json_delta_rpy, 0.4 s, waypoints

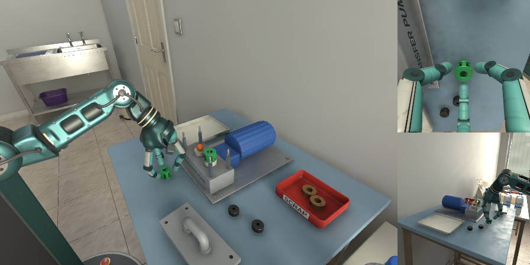R 313 280 38, 0 0 -100, -95 -32 0, 45, tips 0 -31 153, 26 15 152, -26 15 153. Base. Camera 590 -107 435, -32 79 -52, 94 34 -6

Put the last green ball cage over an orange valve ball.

{"arm": {"position": {"x": 0.0, "y": 0.1, "z": -7.1}, "rotation": {"roll": 0.0, "pitch": -0.1, "yaw": 0.0}, "grip": 0.29, "thumb": {"thumb_x": 0.0, "thumb_y": 3.0, "thumb_z": 0.0}, "index": {"index_x": -1.9, "index_y": -1.0, "index_z": 0.0}, "middle": {"middle_x": 2.4, "middle_y": -1.5, "middle_z": 0.0}}, "base": {"forward": 0.2, "left": 0.0, "turn_left": 0.0}}
